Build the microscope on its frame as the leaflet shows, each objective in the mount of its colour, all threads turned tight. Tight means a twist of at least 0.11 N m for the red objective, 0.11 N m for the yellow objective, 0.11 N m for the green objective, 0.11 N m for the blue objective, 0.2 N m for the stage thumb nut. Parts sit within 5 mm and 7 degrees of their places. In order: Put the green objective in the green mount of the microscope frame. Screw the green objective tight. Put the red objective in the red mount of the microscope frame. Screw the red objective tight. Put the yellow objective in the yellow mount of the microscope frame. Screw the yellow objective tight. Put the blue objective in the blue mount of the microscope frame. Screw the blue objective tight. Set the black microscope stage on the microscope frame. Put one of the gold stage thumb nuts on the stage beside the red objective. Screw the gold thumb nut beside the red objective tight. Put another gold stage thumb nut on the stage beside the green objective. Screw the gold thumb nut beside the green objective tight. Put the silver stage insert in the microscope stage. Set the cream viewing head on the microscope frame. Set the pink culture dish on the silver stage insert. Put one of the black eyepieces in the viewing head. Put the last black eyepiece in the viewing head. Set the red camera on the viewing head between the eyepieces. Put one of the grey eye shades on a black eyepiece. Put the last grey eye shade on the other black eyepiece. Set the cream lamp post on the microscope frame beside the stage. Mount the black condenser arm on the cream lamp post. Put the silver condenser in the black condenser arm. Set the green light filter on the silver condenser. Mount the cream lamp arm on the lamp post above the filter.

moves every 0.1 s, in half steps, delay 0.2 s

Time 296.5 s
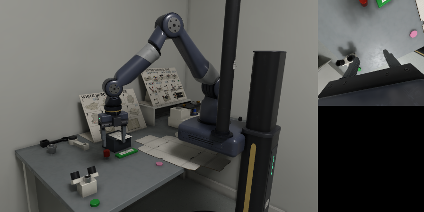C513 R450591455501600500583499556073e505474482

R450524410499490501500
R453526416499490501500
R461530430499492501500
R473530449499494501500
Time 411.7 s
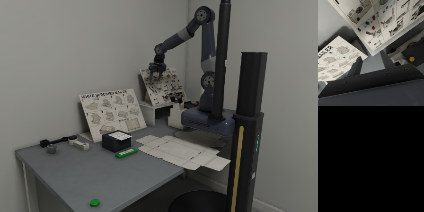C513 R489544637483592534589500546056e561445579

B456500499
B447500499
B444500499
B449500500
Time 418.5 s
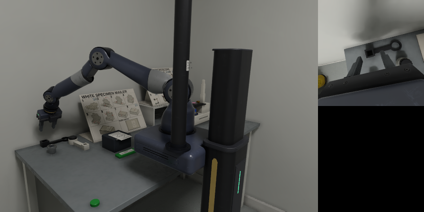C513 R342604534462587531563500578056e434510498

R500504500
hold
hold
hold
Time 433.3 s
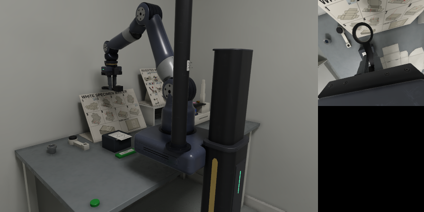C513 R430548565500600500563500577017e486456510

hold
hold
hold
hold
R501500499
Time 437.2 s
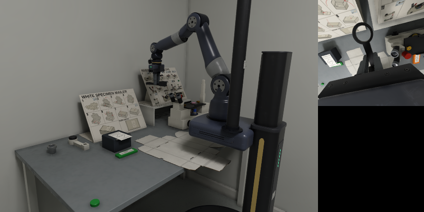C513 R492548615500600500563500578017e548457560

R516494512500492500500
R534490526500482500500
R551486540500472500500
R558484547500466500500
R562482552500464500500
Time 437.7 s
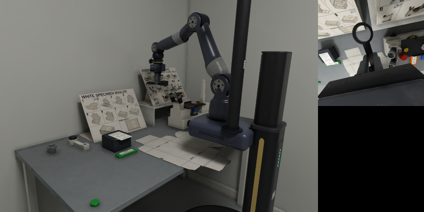C513 R497546619500600500555500583017e551456561

R564482551500464500500
R562484549500464500500
R562484552501464499500
R563484553501464499500
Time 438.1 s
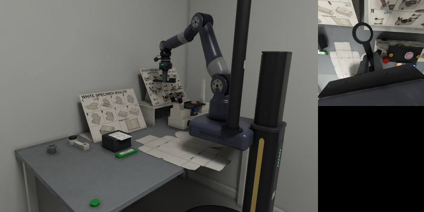C513 R510543630499600500531500595017e556456565

R562486552499464499500
R562486549499464499500
R561486550500464500500
R564486551501464499500
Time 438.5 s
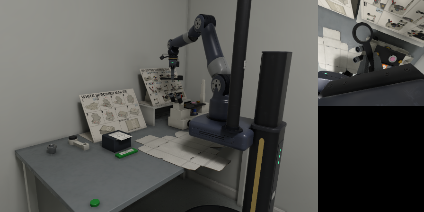C513 R523540642500600499504501600017e560457570

R564486551501464499500
R562488552500464500500
R563490553500464500500
R563490553500464500500
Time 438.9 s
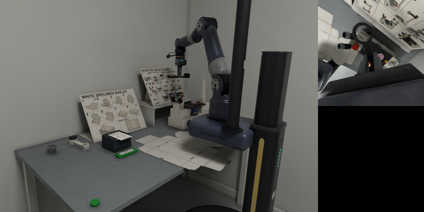C513 R536537653500600500477500597017e565460577

R564490551500464500500
R564494551501464499500
R561496550501464499500
R561498550500464500500
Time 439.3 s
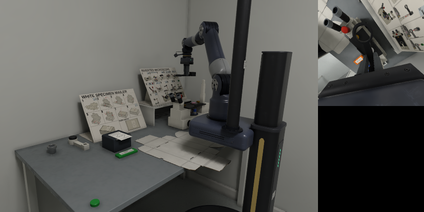C513 R550536665500600499452500588017e569466585

R559502549500466500500
R551512543500472500500
R542518532500478500500
R524516518
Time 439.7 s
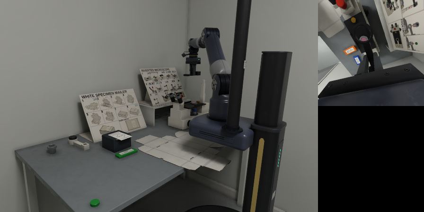C513 R563536676500600499431501572017e574474594

R511512506
hold
hold
hold
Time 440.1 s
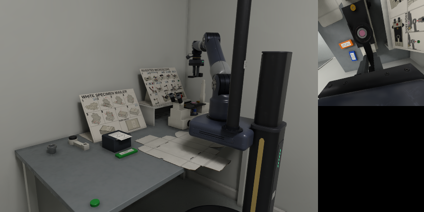C513 R567540680500600499426501567017e575477597

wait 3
R499498496
hold
hold
R499496499
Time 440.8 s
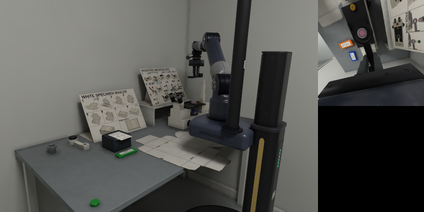C513 R567540680500600499426501567017e575476596

hold
R500498497
hold
hold
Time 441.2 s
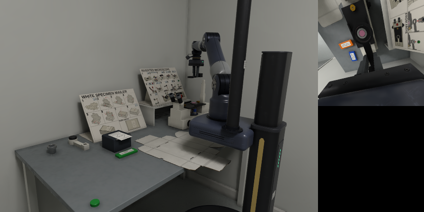C513 R567540680500600499426501567017e575476596

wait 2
R518502484503498500500
R534504472
R540506470501500499500
R531512478
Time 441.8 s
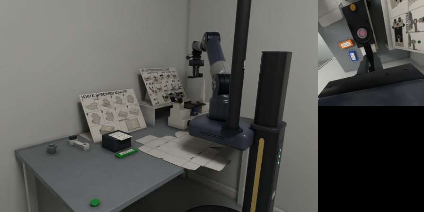C513 R569541678500600500425500566017e577473593

R516514485
R506512495
R501516499
R501522499
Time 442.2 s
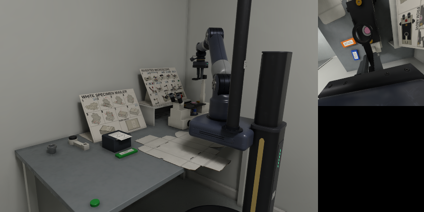C513 R575543675500600500425500566017e579470591

R500524497
R500524497
R499520499
R500516497
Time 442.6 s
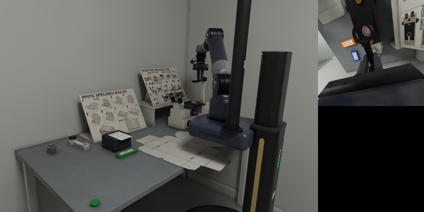C513 R575548675501600500425500567017e579471592

R500514497
R501514499
R501508499
hold
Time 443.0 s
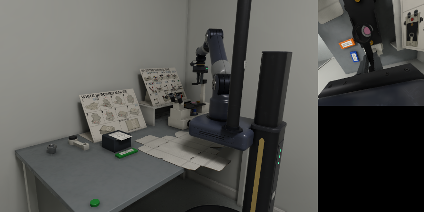C513 R575552675501600500425500567017e579472593

hold
R499512499
R499528499
R500538497
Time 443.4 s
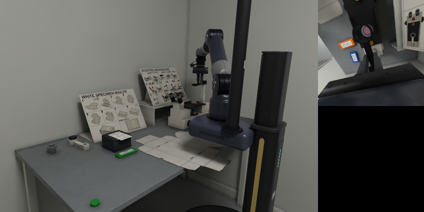C513 R575554675501600500425500567017e579472593

R501538499
R501540499
R501540499
R500536497
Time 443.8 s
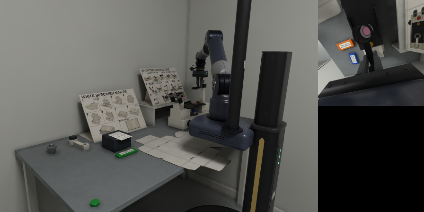C513 R575562675501600500425500567017e579475595

R500534497
R499526499
R500516500
R500506500
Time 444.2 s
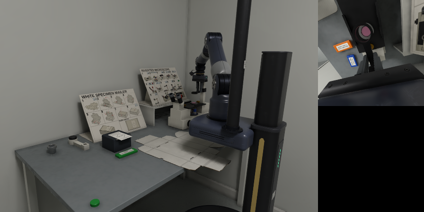C513 R575570674501600500425500567017e578477597

R501500499
hold
hold
R500498497500500500510
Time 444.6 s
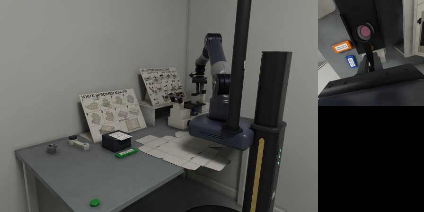C513 R575572675501600500425500567017e578478597

R500498497500500500508
hold
hold
hold
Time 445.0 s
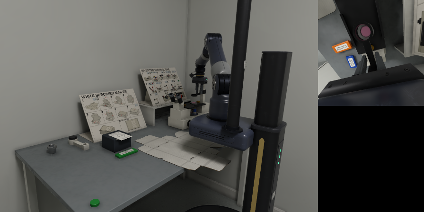C513 R575572675501600500425500567025e578478597

hold
hold
hold
hold
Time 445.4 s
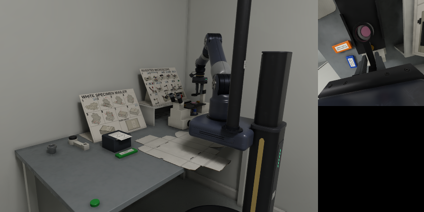C513 R575572675501600500425500567025e578478597

hold
R501474499
R497448497500500500509
R486428491
R470426481500500500517
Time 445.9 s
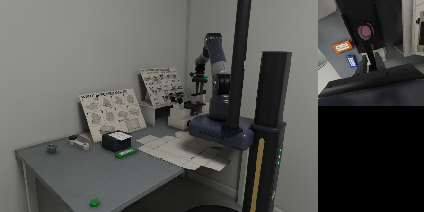C513 R575567675501600500425500567028e578476596

R448434471
R427452460500500500513
R415468452
R411478451500500500510
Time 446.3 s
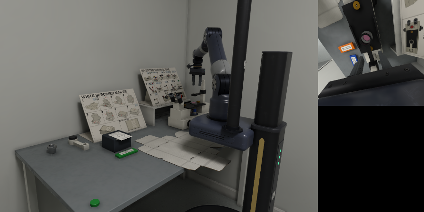C513 R564553669501600501425500567054e574468588

R411488451
R411494451
R411498451
R409502452
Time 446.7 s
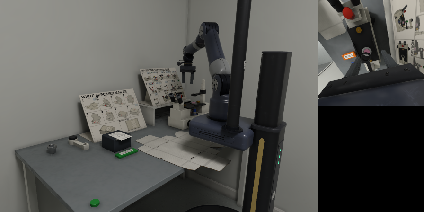C513 R544550658501600501426500567064e566463581

R412506452
R412510452
R412512452
R412516452
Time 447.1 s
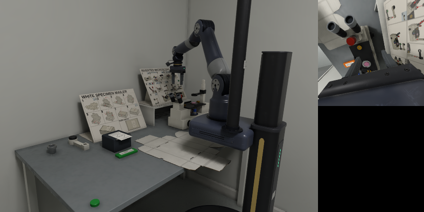C513 R525552648501600501426500567064e558462576

R411522451
R414526454
R419530457
R429534462500500503500
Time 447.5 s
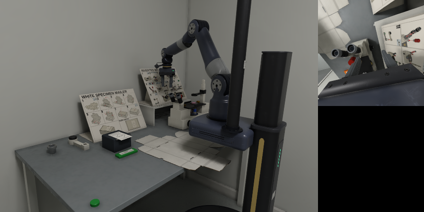C513 R505556637501600501426500567064e549463573

R451536472
R474530483
R492518494
hold
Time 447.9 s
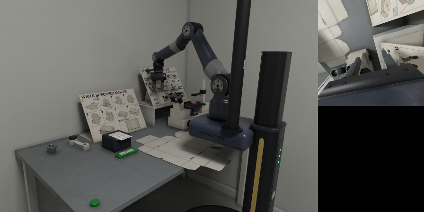C513 R494564631500600501426500567064e543466573

R501498499
hold
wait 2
R504498502
hold
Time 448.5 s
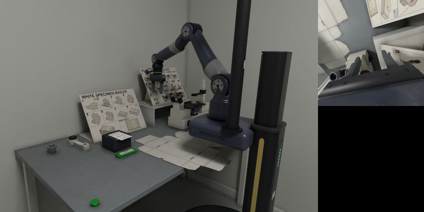C513 R494565631500600500426500567064e542467573

hold
hold
B498503500
B493512500
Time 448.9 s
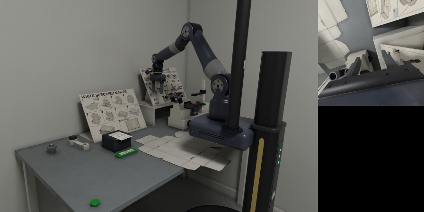C513 R494565631500600501426500567064e543467573

B486525499
B479536498
B473545498
B471549499
